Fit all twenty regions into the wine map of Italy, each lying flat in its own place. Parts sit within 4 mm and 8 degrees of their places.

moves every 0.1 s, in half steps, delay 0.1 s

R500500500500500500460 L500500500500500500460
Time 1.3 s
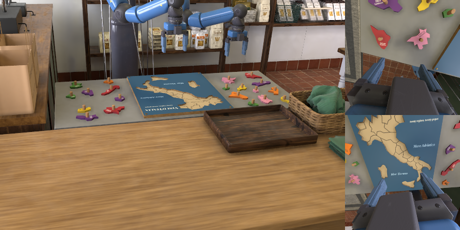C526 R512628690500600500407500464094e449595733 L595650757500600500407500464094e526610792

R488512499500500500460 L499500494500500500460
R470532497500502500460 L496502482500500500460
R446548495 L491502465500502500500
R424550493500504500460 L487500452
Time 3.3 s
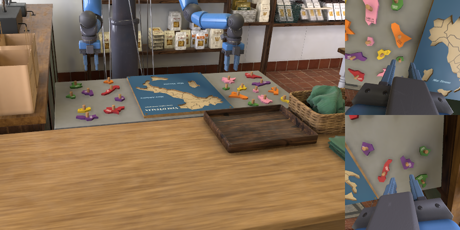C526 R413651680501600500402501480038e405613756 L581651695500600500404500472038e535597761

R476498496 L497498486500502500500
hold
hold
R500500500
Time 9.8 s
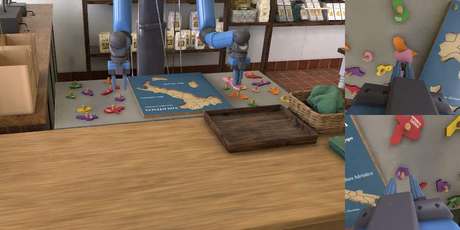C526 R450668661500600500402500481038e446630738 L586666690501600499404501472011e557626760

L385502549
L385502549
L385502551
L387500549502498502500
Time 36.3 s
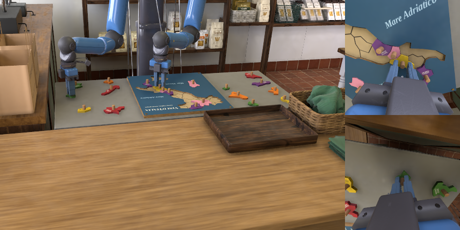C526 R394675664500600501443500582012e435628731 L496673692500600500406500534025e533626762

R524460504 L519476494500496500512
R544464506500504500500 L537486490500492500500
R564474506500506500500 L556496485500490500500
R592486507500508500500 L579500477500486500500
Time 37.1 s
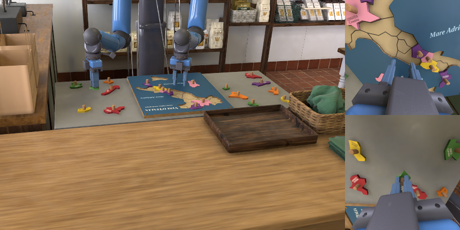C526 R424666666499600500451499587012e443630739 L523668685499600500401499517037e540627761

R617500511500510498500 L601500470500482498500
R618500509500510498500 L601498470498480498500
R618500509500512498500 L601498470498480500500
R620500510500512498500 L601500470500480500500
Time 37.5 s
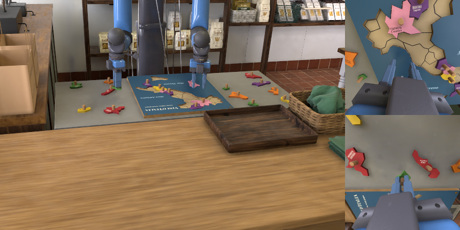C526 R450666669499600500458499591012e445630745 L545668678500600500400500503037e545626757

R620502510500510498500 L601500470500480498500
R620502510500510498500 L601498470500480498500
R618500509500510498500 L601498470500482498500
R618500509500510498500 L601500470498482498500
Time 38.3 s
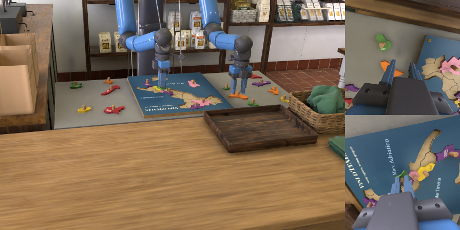C526 R502666674499600500473499596012e454629735 L590669665500600500404500473037e561617741

R584500506500506498500 L570514479500486500500
R560504504500506498500 L550514485498490500500
R536506503 L529508491498494498500
R516504502 L512502497
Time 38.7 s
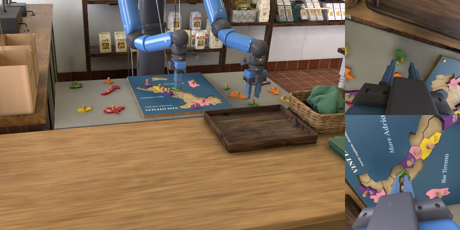C526 R518667675500600501478499597012e462627730 L604672661500600500407500464037e570610733

hold
hold
hold
R500516500 L500512500500500500491
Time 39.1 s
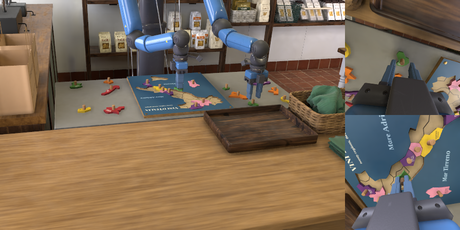C526 R519667675500600501478499597012e463627729 L605672661500600500407500464037e571609733

R500530500 L500522500
R500532500 L500522500
R500526500 L500518500
R500518502 L500512500
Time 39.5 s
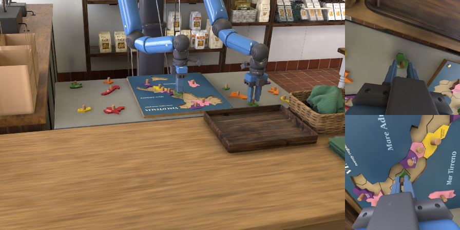C526 R519673675500600501478499597012e463627730 L605676661500600500407500464028e571609732

R500510502498500500514 L500508500500500500472
R500506500
R500502500
hold
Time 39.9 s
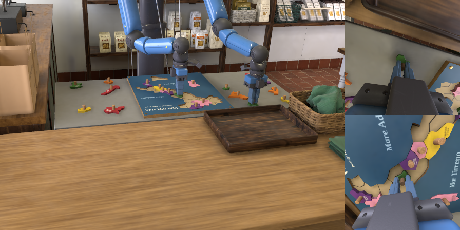C526 R519675675500600500478500597025e462627730 L605677661500600500407500464012e571609732

R500496500 L500498502
R500480500 L500486502
R498464500 L498470502
R490466495 L490460503
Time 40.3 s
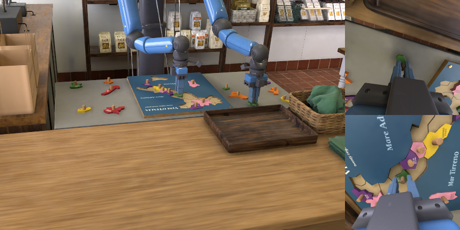C526 R519673675500600500478500597026e462627730 L605675661500600500407500464012e571609732

R481476486500500500512 L479458506
R462488474 L463464508
R443496464 L444476515
R418500456 L422486521
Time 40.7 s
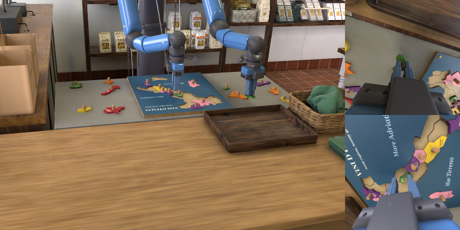C526 R513668671500600500478500597035e461627729 L599667662500600500407500464012e568612735

R398500450 L405496527
R388498455 L397500528500502500500
R383498465 L397500528
R380500476 L399500528
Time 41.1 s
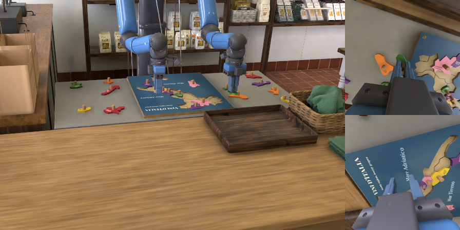C526 R491668661501600500478500597038e455628729 L578666668501600500406501465012e558619743

R381500488 L401500529
R379500500 L399500528
R379500508 L399500528502502502500
R379500520 L399500528
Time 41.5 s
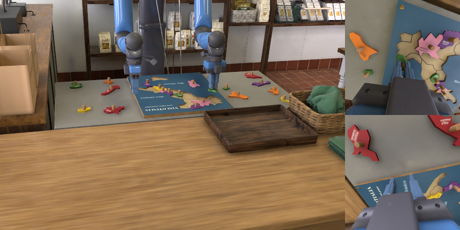C526 R465668659501600500478500597038e448629734 L556666674501600500406501465012e550623751

R380500531 L399500528
R384500539 L399500528
R385500545 L399500526
R389500551 L399500528
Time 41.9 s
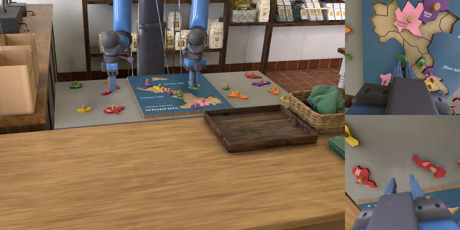C526 R439668666501600500478500597038e445630742 L534666680501600500406501465012e543626757

R392500558 L399500528500502502500
R393500564 L399500528
R397500566 L399500526
R399500571 L399500526
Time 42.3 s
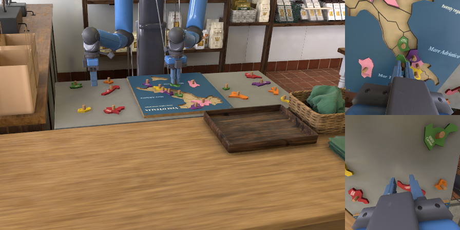C526 R415668679501600500478501597038e446630749 L511666686500600500406500466012e538626759

R403502573 L401500527500502500500
R417510566 L413500524
R434516554 L430500519
R454516540 L450504513
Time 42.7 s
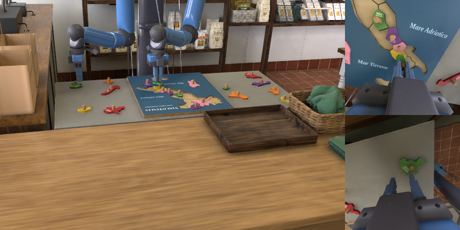C526 R396670693501600499478501597038e448630750 L491667692501600500406501467012e531625759

R471512525 L469506507
R487506513 L485504505
hold
hold
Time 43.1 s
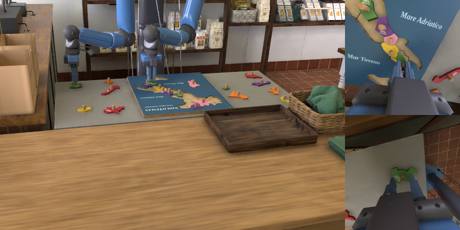C526 R391672698501600500478500597038e449630750 L485667693501600500406501467012e528624758

hold
hold
R500510500500500500491 L498516496
R500522500 L499532494
R500524500 L500532496
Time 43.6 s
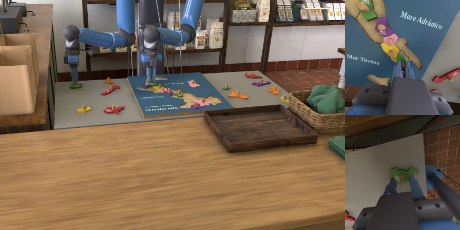C526 R391673698500600500478500597038e449630750 L485669693501600500406501467012e528624758

R500518500 L500526498
R500512500 L502518504
R500506500500500500472 L501512506500502500514
R500502500 L502506504
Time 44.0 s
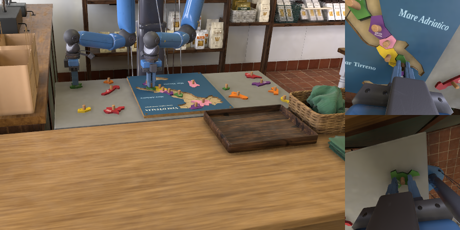C526 R391677698500600500478500597029e450630751 L485675693501600500406501467012e529625759

hold
L500500500
R500498500 L500496500
R500486500 L500480500
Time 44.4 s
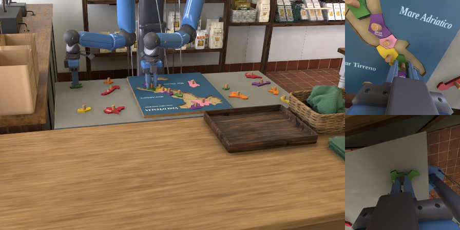C526 R391677698500600500478500597012e449630750 L485676693501600500405501468026e529625759

R500472500 L502464500
R507462493500496500500 L510464503
R518460484500488500500 L522476506500498500512
R533464469500478500500 L541488510
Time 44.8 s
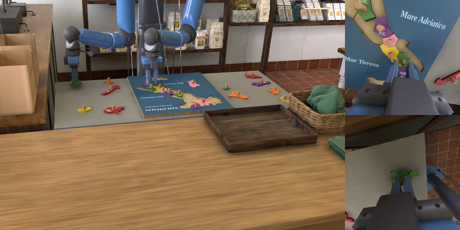C526 R391672697500600500477500597012e449630750 L486670693500600500405500468026e529625759

R551472455500468500500 L561496514500496500500
R570486436500458500500 L584500520500494500500
R586496424500448498500 L604500526500494500500
R594498421500442498500 L612500527500494500500
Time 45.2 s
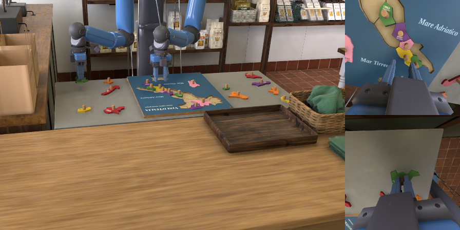C526 R402666687499600500455499589012e447630749 L499668696500600500406500465038e535627765

R596500423498442498500 L612500527500494500500
R598500423498442498500 L610500527500494498500
R600500425500442498500 L610502527500494498500
R603500430500442498500 L612502527500494498500
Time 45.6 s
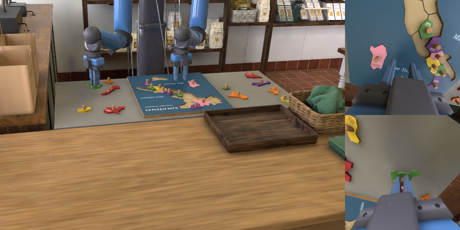C526 R423666671500600501421499561012e444630744 L524668702500600500408499461038e544630777

R605500432498442498500 L614500527500494498500
R607500436498442498500 L612500527500494498500
R610500442498442498500 L612500525500494498500
R612500447498442498500 L612500525500494498500
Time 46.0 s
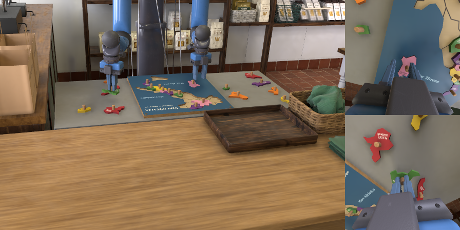C526 R446666656499600501402499522012e445629732 L548668709500600500410499456038e546630786

R613500451500442500500 L612502527502494498500
R617498457500442500500 L612500527502494498500
R620498463500442498500 L614500525500494498500
R621500474500442498500 L614500525500494498500
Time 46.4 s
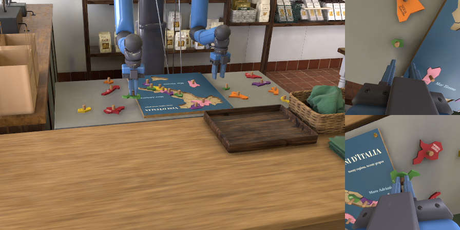C526 R471666646499600501402499478012e452626720 L572668714499600500412500452038e545630787

R622500482498442498500 L614500525500494498500
R623500492498444498500 L614500525500494498500
R625498500500444498500 L614500525500494498500
R623498512500442500500 L614500525500494498500
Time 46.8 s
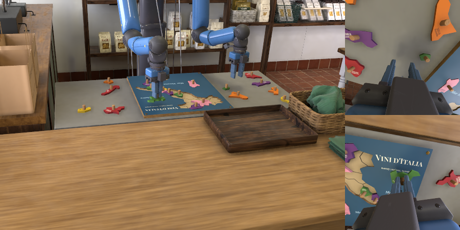C526 R497666642499600500421499439012e463621712 L597668720499600500414499448038e549630781

R618500522500442500500 L610502525
R600500528500450498500 L598508524500496498500
R580500526500460498500 L581516518500496498500
R554504521500472498500 L555514511500496498500
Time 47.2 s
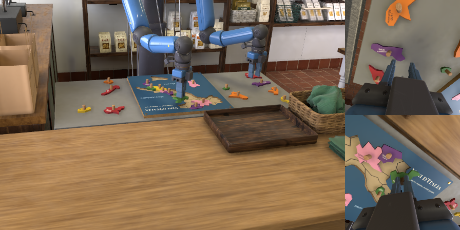C526 R523666646499600500452500412012e475616709 L620669726499600500416499445038e559629775

R535506515500482498500 L535508507
R515504510 L518504504
R504500502
hold
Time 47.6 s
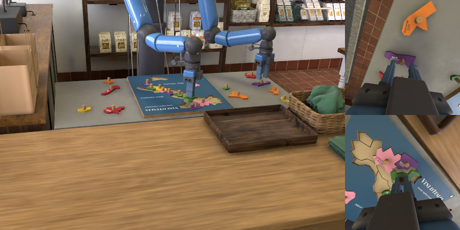C526 R531667649499600500466500406012e479615709 L629672728500600500417500444038e564627773

hold
R498514500 L500510500500500500491
R496530500 L500522500
R496532500 L500522500
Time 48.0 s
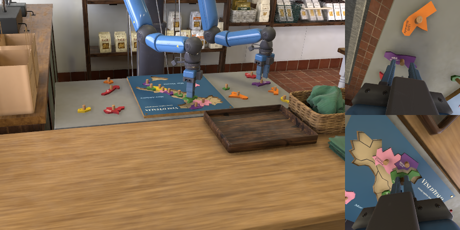C526 R531669649500600500466500406012e479615709 L629673728500600500417500444038e564627773

R498526500 L500516500
R500518500 L500512500
R502510500500498500514 L500508500500500500471
R500504500 L500504500
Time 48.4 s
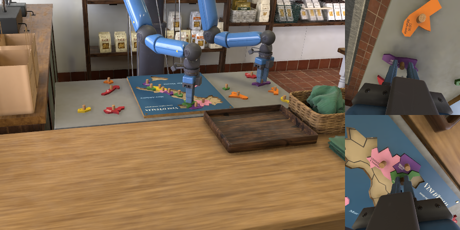C526 R531675649500600500466500406012e478615709 L629677728500600500417500444029e563628773

hold
hold
hold
hold
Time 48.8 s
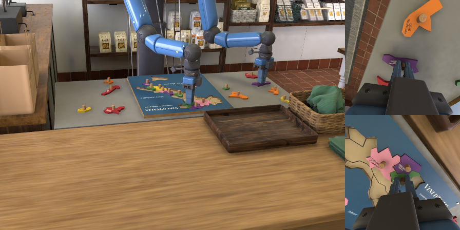C526 R531675649500600500467500406025e478615709 L629677728500600500417500444012e563628773

R502496500 L500498500
R502482502 L500486500
R498466500 L498472500
R488466499 L490460495
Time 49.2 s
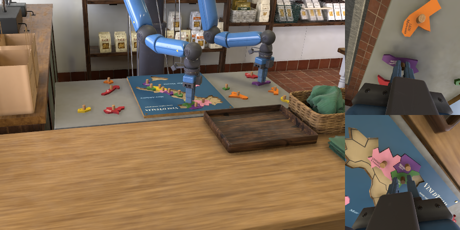C526 R531673649500600500467500406026e478615709 L629675728500600500417500444012e563628773

R476476498500502500512 L479458488500502500500
R454488494500504500500 L464464474500506500500
R433496487500504500500 L445474463500508500500
R407500483500506500500 L425486448502510500500
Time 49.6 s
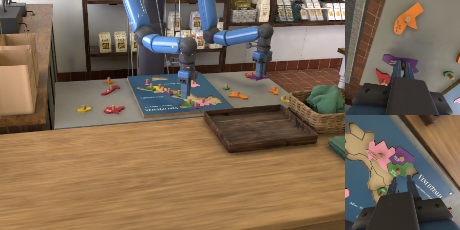C526 R524668648500600500465500406031e475617710 L623667724500600500416500446012e562628772

R389500479500508500500 L408496437500512500500
R380500478500508500500 L400498432500514500500
R379500480500508502500 L400500432500514502500
R379500480500508502500 L402500432498512502500
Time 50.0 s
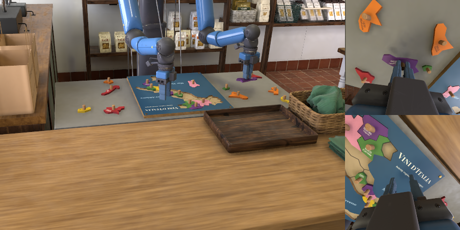C526 R499668643500600500460500408038e464622713 L603666710501600501411501454012e557628772

R382500478500508502500 L402500432498512502500
R382500478500508502500 L402500432500514502500
R380500478500508500500 L400500430500514502500
R380500478500508500500 L400500430498514500500
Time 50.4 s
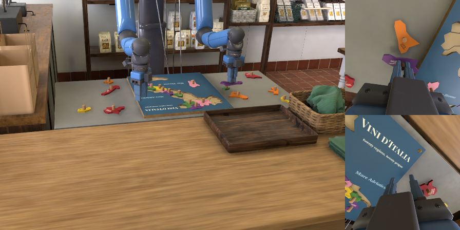C526 R473668639500600500454500411038e455624715 L581666695500600501407501463012e553628768

R380500478500508502500 L400498430498514500500
R380500478500508502500 L400498430500514502500
R380498478500508502500 L400500430500512502500
R382500478500508502500 L402500430498512502500
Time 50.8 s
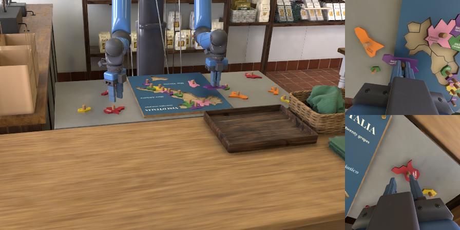C526 R447668634500600500449500414038e447624713 L559666680501600501404501473012e550626758

R384502479500508502500 L404500432498514502500
R397508480500508502500 L415498440500512502500
R417516486500506500500 L430500451500510500500
R441514490500504500500 L451504465
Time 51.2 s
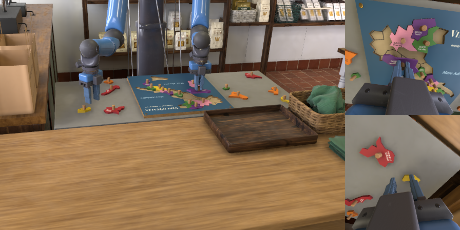C526 R423670630500600500444500417038e439621708 L540666666501600501402501482012e544621746

R462510494 L470506477498504502500
R484504496498502502500 L487504491
R498500500
hold
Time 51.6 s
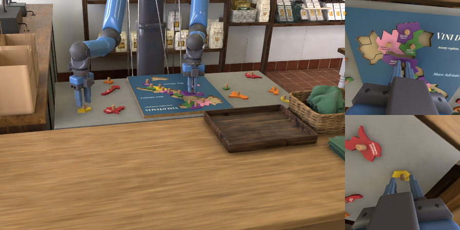C526 R416672628500600500443500418038e435620706 L534667662500600500401500485012e542619741

hold
R500512500500500500491 L500514500500498500500
R500522500 L500530502
R500522500 L500532502500498500500
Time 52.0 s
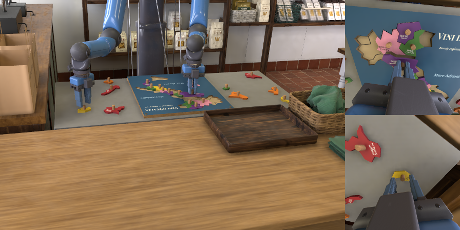C526 R416674628500600500442500418038e435620706 L534670662500600500401500484012e542619741

R500518500 L500526500
R500512500 L502518498
R500506502500500500472 L502512498500502500514
hold
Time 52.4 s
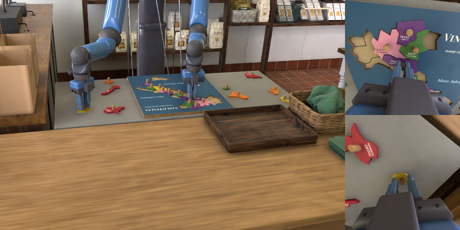C526 R416677628500600500442500418022e435620706 L534675662500600500401500484012e542619742

hold
hold
R500498500 L500496500
R500486500 L500480500
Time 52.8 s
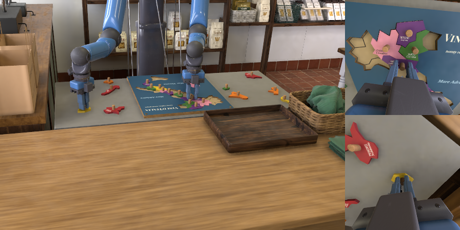C526 R416677628500600500442500418012e435620706 L534675662500600500401500484026e542619742

R502472500 L502464500
R510462505500504500500 L510462503
R519458508500510500500 L521472508500500500512
R535460515500518500500 L539486516
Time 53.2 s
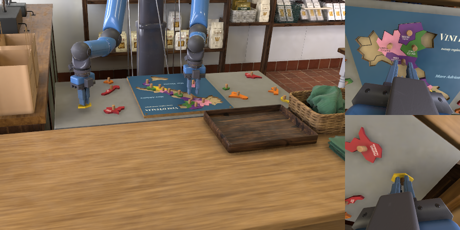C526 R417671629500600500441500420012e435620706 L536669662500600500401500484026e542619742

R552468521500528500500 L558494522
R572482529502538500500 L582500528
R587494537502546500500 L599500536
R595498539500550500500 L605500538
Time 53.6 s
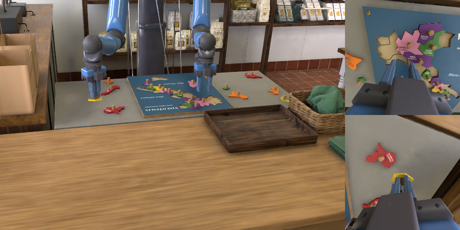C526 R430665634499600500423500436012e440623711 L550668668500600500401500484038e546621746

R595500539500550498500 L605500538
R595500539500550498500 L605500538
R593500539500550498500 L605500538
R595500539500552498500 L605500538
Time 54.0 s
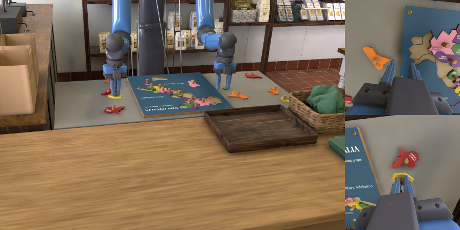C526 R451665643499600500405499469012e446626719 L573668676499600500401499484038e553623752

R593500537500550498500 L603500536
R581500532500544498500 L591498531
R566500526502536498500 L574498525
R544500518502524498500 L550500519
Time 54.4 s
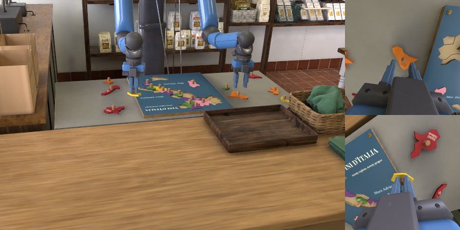C526 R470665651500600500400500504012e450627725 L595668684499600500401499484038e560624754

R527500511500516500500 L531500511
R514500505 L516498506
R504500502
hold
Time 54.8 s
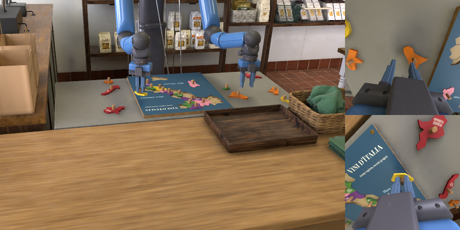C526 R475665653499600500401499514012e452628726 L601668686500600500401500484038e563623755

hold
B500501500
B500507500
B500518500
B499530500
